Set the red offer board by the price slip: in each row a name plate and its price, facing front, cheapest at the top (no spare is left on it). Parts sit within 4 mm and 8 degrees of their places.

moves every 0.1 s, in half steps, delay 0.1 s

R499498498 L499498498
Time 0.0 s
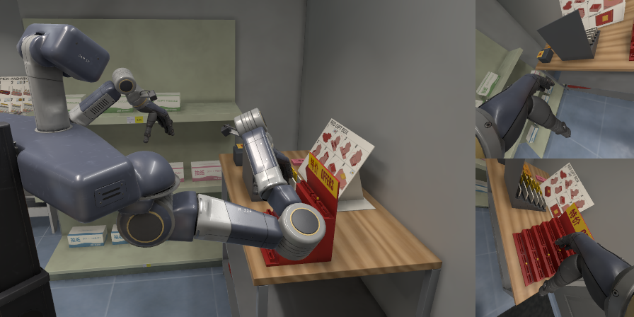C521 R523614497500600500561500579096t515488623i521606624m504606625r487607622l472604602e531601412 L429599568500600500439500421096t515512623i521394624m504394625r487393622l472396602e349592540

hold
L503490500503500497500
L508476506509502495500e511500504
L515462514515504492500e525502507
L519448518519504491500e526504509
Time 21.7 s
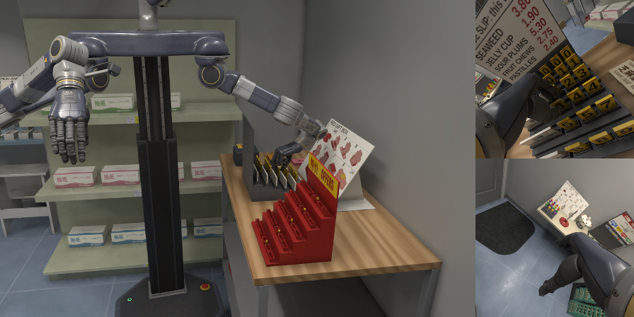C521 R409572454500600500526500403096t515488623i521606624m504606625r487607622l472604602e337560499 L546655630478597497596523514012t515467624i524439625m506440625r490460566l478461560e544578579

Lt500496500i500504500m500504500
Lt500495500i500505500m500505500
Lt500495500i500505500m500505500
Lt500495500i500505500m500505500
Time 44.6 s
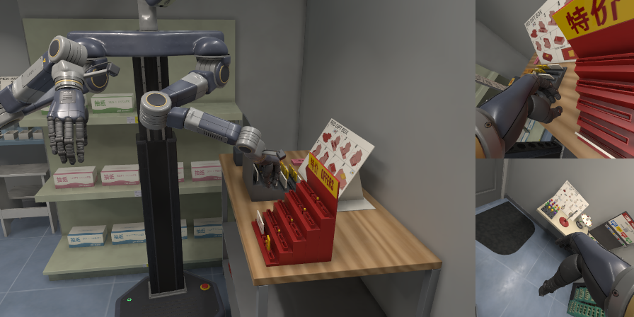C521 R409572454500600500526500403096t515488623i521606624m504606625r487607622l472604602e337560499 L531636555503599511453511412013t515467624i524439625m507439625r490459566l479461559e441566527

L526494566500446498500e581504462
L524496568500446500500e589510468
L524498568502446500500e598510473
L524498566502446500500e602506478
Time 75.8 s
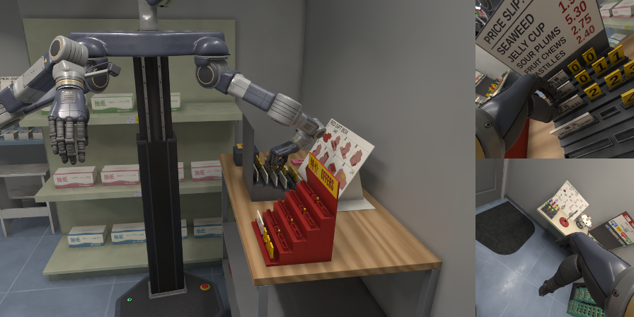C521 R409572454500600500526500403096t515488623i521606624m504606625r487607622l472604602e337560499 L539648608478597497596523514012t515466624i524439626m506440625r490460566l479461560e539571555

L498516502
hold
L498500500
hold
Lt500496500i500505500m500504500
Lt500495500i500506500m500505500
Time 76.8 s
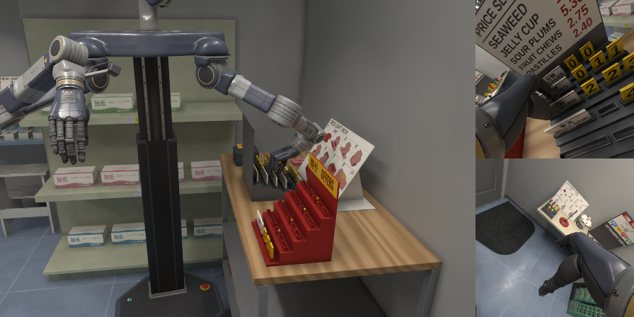C521 R409572454500600500526500403096t515488623i521606624m504606625r487607622l472604602e337560499 L539652608478597497596523514003t515462625i524445626m506445626r490460566l479461560e539573556

Lt501490496i499504497m500503497r500500498l500499498
Lt501486495i499505497m500504497r500500497l501500497
Lt501488496m500504498r500500497l501499497
Lr500500497l501499497
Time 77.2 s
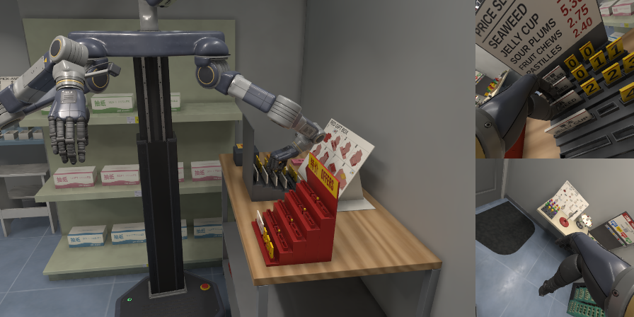C521 R409572454500600500526500403096t515488623i521606624m504606625r487607622l472604602e337560499 L539652608478597497596523514001t515461624i524445625m506445625r490460564l479461558e539573556

L498496502r500500497
L498480500500502498500r500500497l500500498
L499464494500506498500
L498452482500518496500r500499497l500500498e481472452
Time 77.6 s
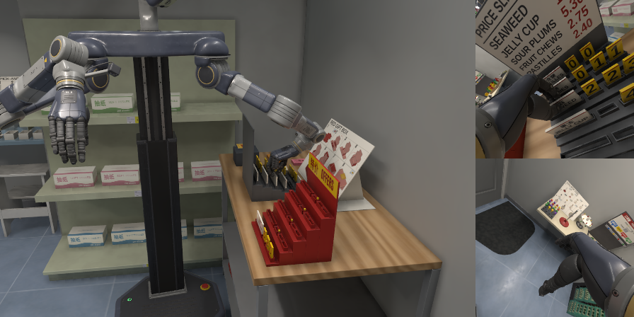C521 R409572454500600500526500403096t515488623i521606624m504606625r487607622l472604602e337560499 L539649608478598497597522513001t515461624i524446625m506445625r490460560l479460554e538571553

L497446468497530494500e468466433
L496444456497542492500r500499498l500499498e446470417
L495448450497550492500e432468412
L493454448497552492500r500499498
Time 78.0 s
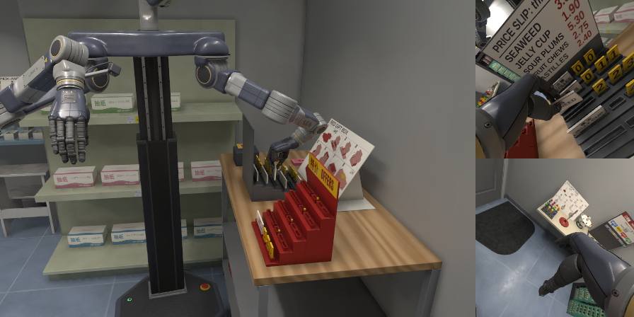C521 R409572454500600500526500403096t515488623i521606624m504606625r487607622l472604602e337560499 L539639601482598500598518492001t515461624i524446625m506445625r490459558l479460552e531566541

L491462451497554492500
L492472453497554492500
L490482455497554494500r499499499l500499499e402486445
L488490457497554494500e401488455
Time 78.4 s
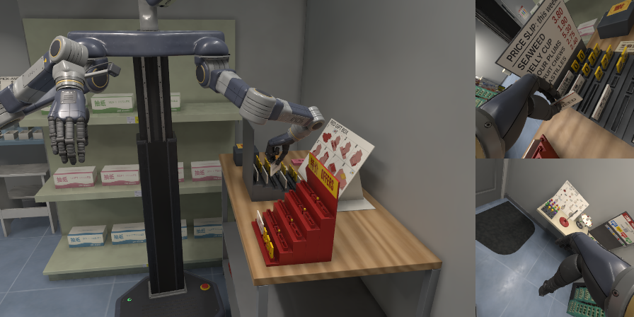C521 R409572454500600500526500403096t515488623i521606624m504606625r487607622l472604602e337560499 L538631590489599503588511453001t515461624i524446625m506445625r490458556l478459552e512561525

L486496459497554494500e398490463
L486502461497554494500e397498473
L487504463497554494500e398502483
L489504465499554494500e401500491
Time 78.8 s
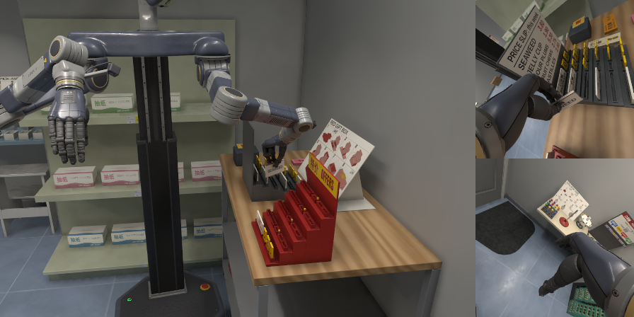C521 R409572454500600500526500403096t515488623i521606624m504606625r487607622l472604602e337560499 L535630580496600505562506422001t515461624i524446625m506445625r490457556l478458551e490559517

L489504467500554496500
L491506469498554496500
L491504471498554496500
L491502471498554496500e413498516
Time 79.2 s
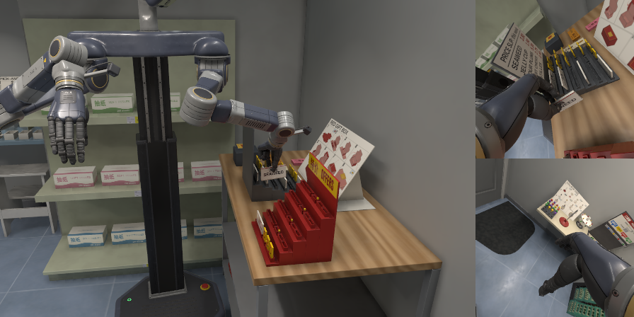C521 R409572454500600500526500403096t515488623i521606624m504606625r487607622l472604602e337560499 L533631572501600504525504403001t515461624i524446625m506445625r490457556l478458551e469560516

L489502471498554496500e417492520
L489502473498554496500e420490524
L489502473498554496500
L487500471500554496500
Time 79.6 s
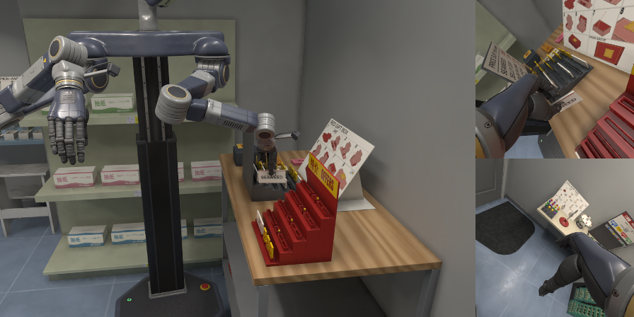C521 R409572454500600500526500403096t515488623i521606624m504606625r487607622l472604602e337560499 L531632566505600501484502401001t515461624i524446625m506445625r490457556l478458551e451559520

L487500471500554496500
L487502469500554496500e437494538
L489504465502554498500e447492535
L490508461502554498500e455496534
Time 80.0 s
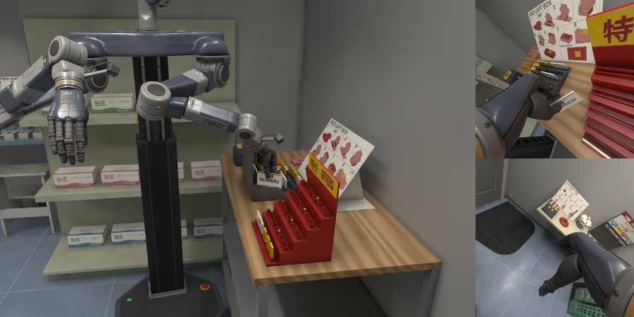C521 R409572454500600500526500403096t515488623i521606624m504606625r487607622l472604602e337560499 L528632559508600498445503416001t515461624i524446625m506445625r490457556l478458551e435558528

L494512458504554498500e463500532
L500518452506554497500
L505524445506554497500
L509530445508550497500
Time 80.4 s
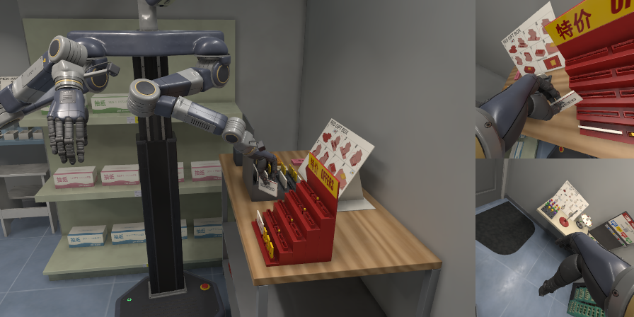C521 R409572454500600500526500403096t515488623i521606624m504606625r487607622l472604602e337560499 L527635548509600498416507446001t515461624i524446625m506445625r490457556l478458551e427558535

L513532445510546497500e502524504
L514534453508538497500
L511532465506528497500
L506528481504516498500
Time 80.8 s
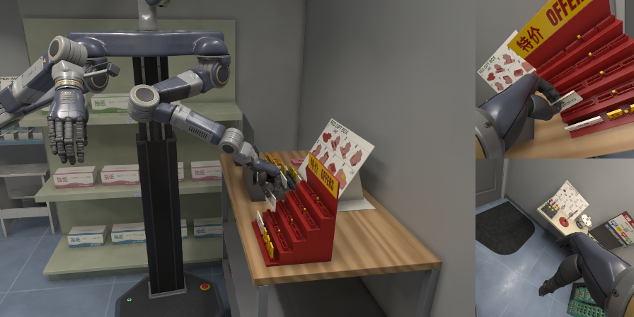C521 R409572454500600500526500403096t515488623i521606624m504606625r487607622l472604602e337560499 L529642536511599501403511478001t515461624i524446625m506445625r490457556l478458551e427563537

L503522494
L502512502t502489496
hold
hold
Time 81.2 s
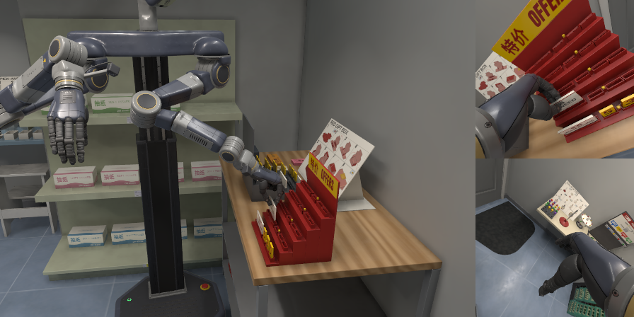C521 R409572454500600500526500403096t515488623i521606624m504606625r487607622l472604602e337560499 L530647534512599503402512485001t515461624i524446625m506445625r490457556l478458551e427568537

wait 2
L502500502
L502500504
hold
L502500504
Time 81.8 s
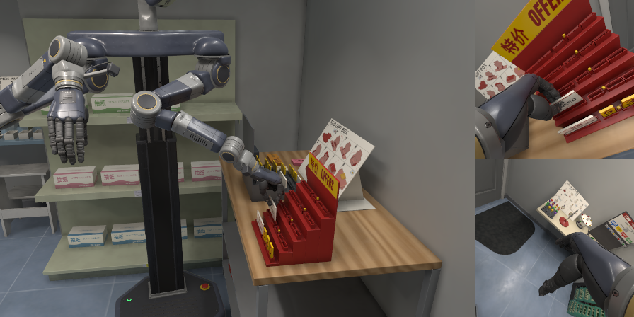C521 R409572454500600500526500403096t515488623i521606624m504606625r487607622l472604602e337560499 L530647534512599502402512485001t515461624i524446625m506445625r490457556l478458551e427568537

hold
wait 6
L500502502502498500500
L498504502504496500500
L498504502e502502500
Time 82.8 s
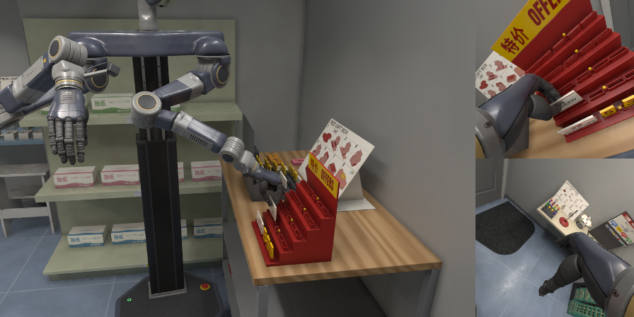C521 R409572454500600500526500403096t515488623i521606624m504606625r487607622l472604602e337560499 L530647534512599504402513484001t515461624i524446625m506445625r490457556l478458551e427568537

L500506504e504500496
L502512504
L502518504
L500520502
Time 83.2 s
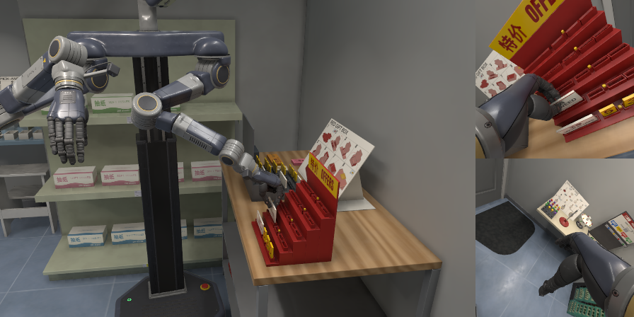C521 R409572454500600500526500403096t515488623i521606624m504606625r487607622l472604602e337560499 L530650534512599505402513483001t515461624i524446625m506445625r490457556l478458551e428570538

L500520502
L502512504
L502504502
hold
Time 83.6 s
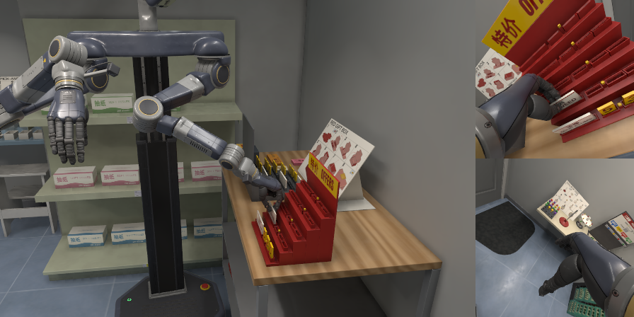C521 R409572454500600500526500403096t515488623i521606624m504606625r487607622l472604602e337560499 L530653534512599505402513483001t515461624i524446625m506445625r490457556l478458551e428572538

L500500502
hold
hold
Lt502491497i499504499
L500498502t501497499i500501499m500501499
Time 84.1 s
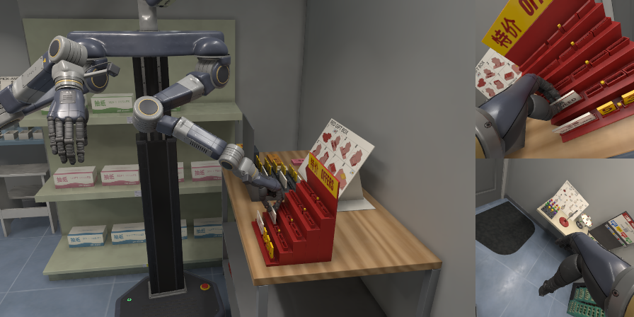C521 R409572454500600500526500403096t515488623i521606624m504606625r487607622l472604602e337560499 L530653534512599505402513483001t515461624i524446625m506445625r490457556l478458551e428572538

Lt500501500i500499500m500499500
L500498502t500502500i500498500m500498500
L500496502t500503500i500497500m500497500
L500494504t500503500i500497500m500497500
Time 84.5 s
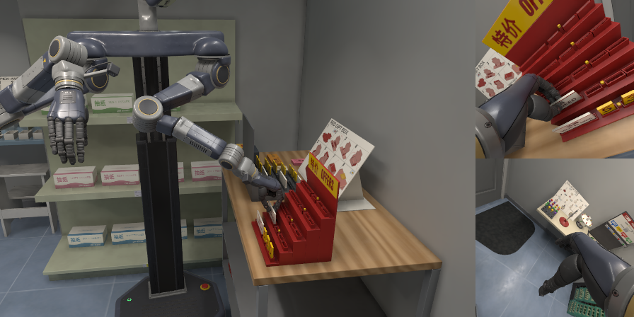C521 R409572454500600500526500403096t515488623i521606624m504606625r487607622l472604602e337560499 L530652534512599505402513483005t515463624i524444625m506443625r490457556l478458551e428572538

L501482506500496500500i500497500m500497500r500501502l500501501
L501468512500492500500t500502500r500502506l501503503
L504462522502482500500i499498500r500501504l500501503
L505460534502470500500r500500503l500500504e503486492
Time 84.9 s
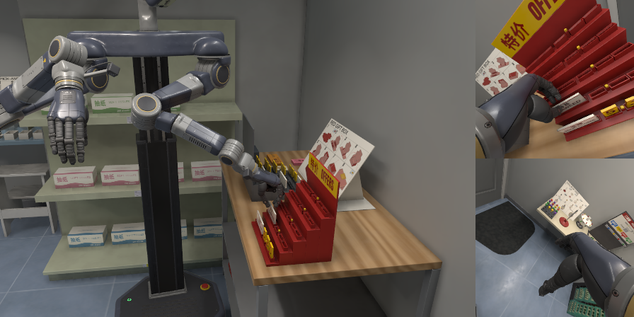C521 R409572454500600500526500403096t515488623i521606624m504606625r487607622l472604602e337560499 L530647536512599506404513477011t515466624i524440625m507440625r490459560l478460553e427569538

L508458545502460500500r500501505l501501505e511486485
L511458553502454500500l501500503e516488480
L511458557504448502500r500500504
L512460559504446502500l500500502
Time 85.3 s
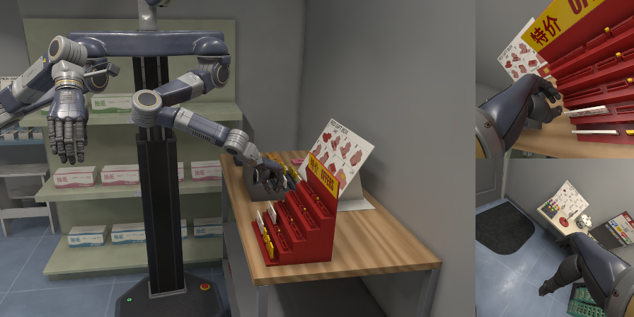C521 R409572454500600500526500403096t515488623i521606624m504606625r487607622l472604602e337560499 L531638545510599510414514450012t515466624i523439625m507440625r490460565l478460558e429566536

L514466559504446502500
L514472561504446502500e554494459
L514478561504446502500e562494458
L514482559504446502500e569500461
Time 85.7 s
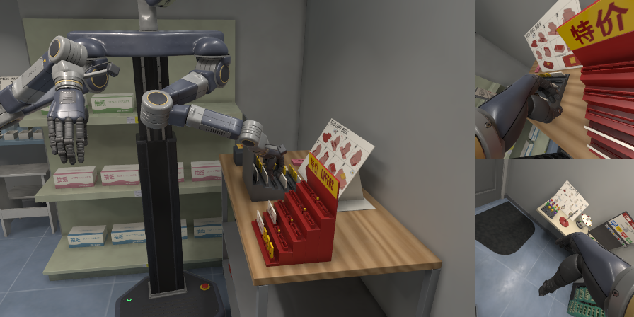C521 R409572454500600500526500403096t515488623i521606624m504606625r487607622l472604602e337560499 L533631558503599516442515420012t515466624i523439625m507440625r490459566l478461559e438565528

L516488561504446502500e577506465
L516494563504446502500e585508468
L514498563504448502500e590512476
L512500563506448501500e595510481
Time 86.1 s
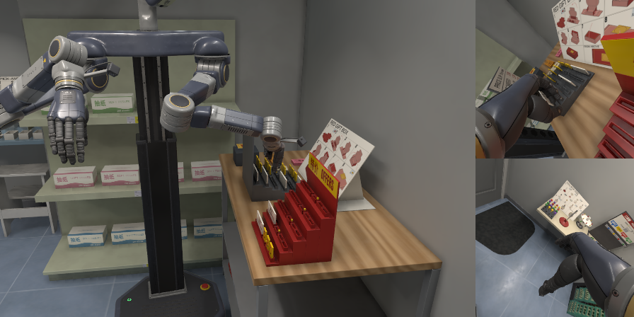C521 R409572454500600500526500403096t515488623i521606624m504606625r487607622l472604602e337560499 L536629571495598519478517404012t515466624i523439625m507440625r490459566l478461559e455566520

L510502565506446501500
L508502568504446502500
L506502570504446500500
L505502572504446500500e608508512
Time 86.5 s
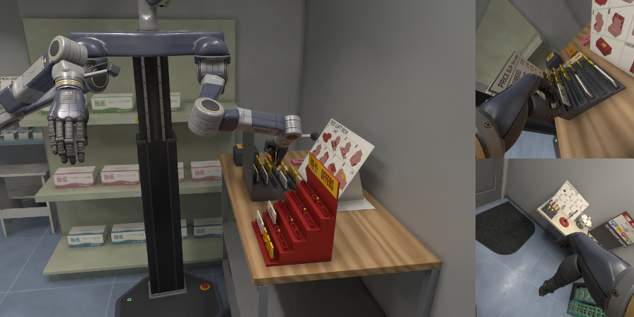C521 R409572454500600500526500403096t515488623i521606624m504606625r487607622l472604602e337560499 L538629585486597518518521404012t515466624i523439625m507440625r490459566l478461559e477568518

L501500576506448501500e610506522
L499500578506448501500e609508532
L496500583506446499500e609512544
L494500587504446500500e608512556
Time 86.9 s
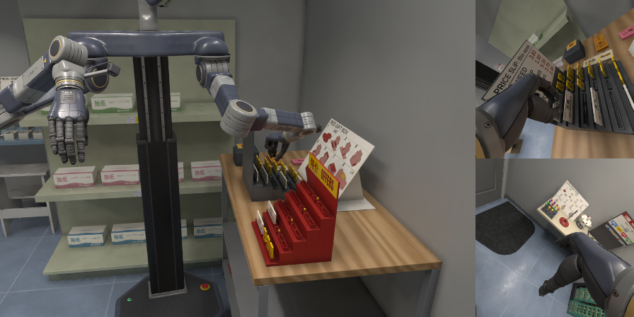C521 R409572454500600500526500403096t515488623i521606624m504606625r487607622l472604602e337560499 L538629604478596515559525423012t515466624i523439625m507440625r490459566l478461559e507571525

L494504589504448500500e607508568
L492508589506448499500e602508581
L490512589506446499500e593512594
L490518587504446500500e586512606
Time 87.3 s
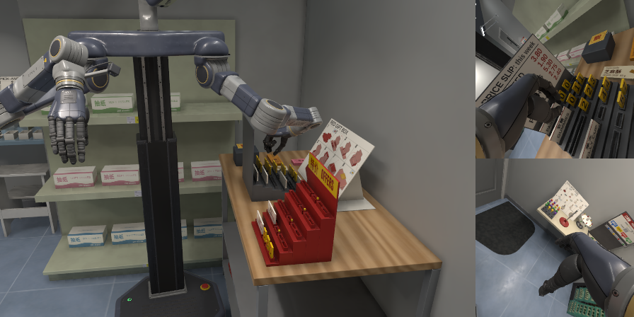C521 R409572454500600500526500403096t515488623i521606624m504606625r487607622l472604602e337560499 L536631620473596509582528449012t515466624i523439625m507440625r490459566l478461559e524572537

L490522585504446500500e575508616
L488528583506448499500e561508621
L489530579506450499500e548506624
L491532573504454500500e533504621
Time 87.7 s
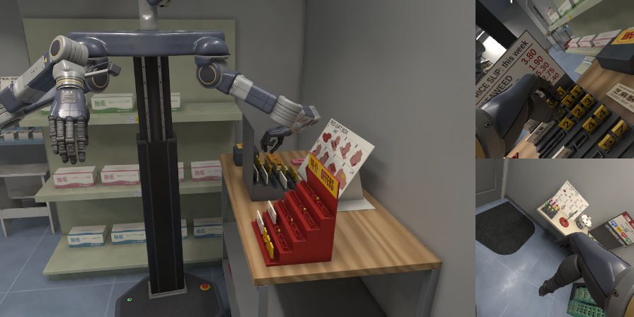C521 R409572454500600500526500403096t515488623i521606624m504606625r487607622l472604602e337560499 L534636638471596502595529487012t515466624i523439625m507440625r490459566l478461559e541575563

L489530559502462498500e518504605
L490530543502472498500e507504580
L494526525502484498500
L497520510
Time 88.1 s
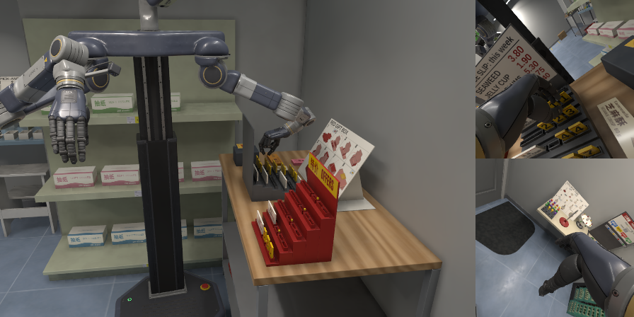C521 R409572454500600500526500403096t515488623i521606624m504606625r487607622l472604602e337560499 L533644650471596495595529513012t515466624i523439625m507440625r490459566l478461559e546576588

L498512502
L498504502500500500500
L498500502
hold
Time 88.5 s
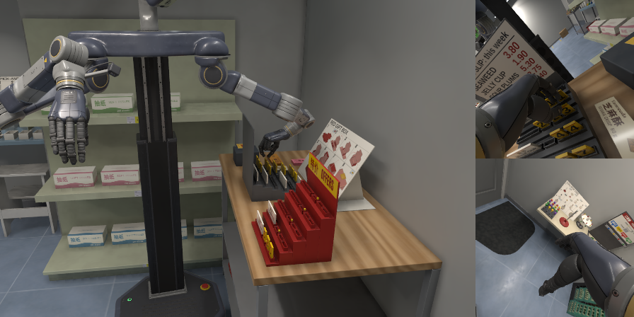C521 R409572454500600500526500403096t515488623i521606624m504606625r487607622l472604602e337560499 L533645650471596496595529514012t515466624i523439625m507440625r490459566l478461559e545577589

hold
hold
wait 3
L496500500
hold
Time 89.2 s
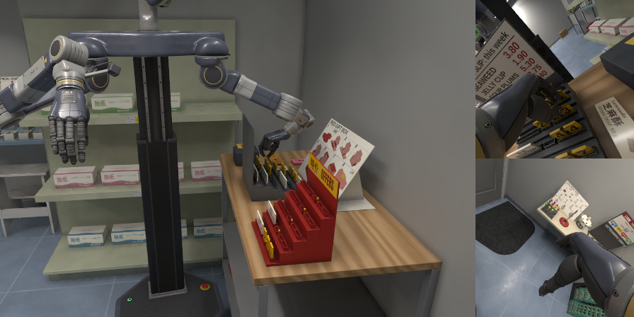C521 R409572454500600500526500403096t515488623i521606624m504606625r487607622l472604602e337560499 L533645650471596496595529513012t515466624i523439625m507440625r490459566l478461559e545577589

hold
hold
L496510502
L496522502
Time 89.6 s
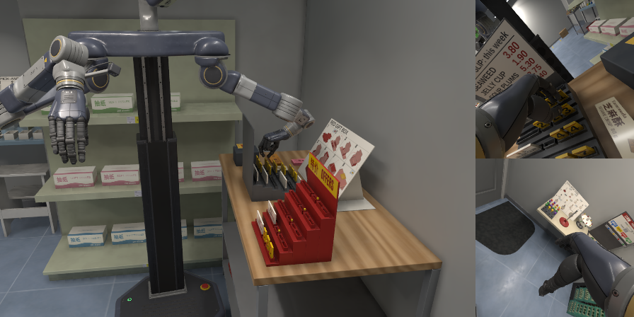C521 R409572454500600500526500403096t515488623i521606624m504606625r487607622l472604602e337560499 L533646650471596496595529513012t515466624i523439625m507440625r490459566l478461559e545577589

L498528502
L500528502
L498518502
hold
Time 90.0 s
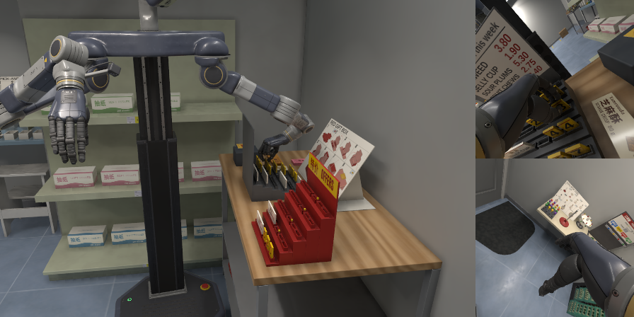C521 R409572454500600500526500403096t515488623i521606624m504606625r487607622l472604602e337560499 L533652650471596495595529513012t515466624i523439625m507440625r490459566l478461559e544580591

L498498500
hold
Lt500497500i500503500m500503500
Lt500496500i500504500m500504500
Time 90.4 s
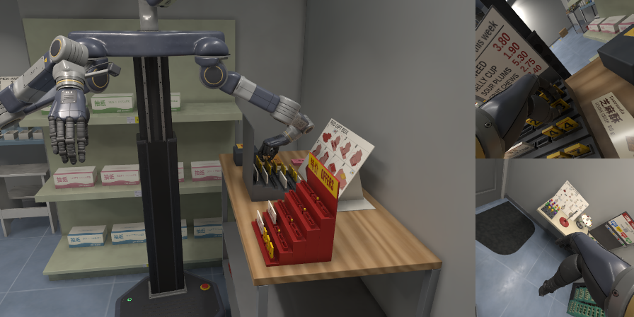C521 R409572454500600500526500403096t515488623i521606624m504606625r487607622l472604602e337560499 L533652650471596496595529513012t515466624i523439625m507440625r490459566l478461559e544580591

Lt500496500i500504500m500504500
Lt500496500i500504500m500504500
Lt500496500i500504500m500504500
Lt500501500i500505500m500499500
